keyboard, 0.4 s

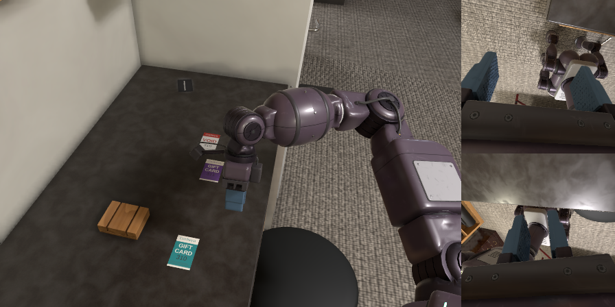R 30 630 529, -7 92 -38, 19 39 90, 26. L -16 666 -168, 0 100 0, 21 0 98, 94. Camera 770, 2 68 74, 100 -3 0

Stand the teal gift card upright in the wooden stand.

R> a83 f41 s42 k10 j2
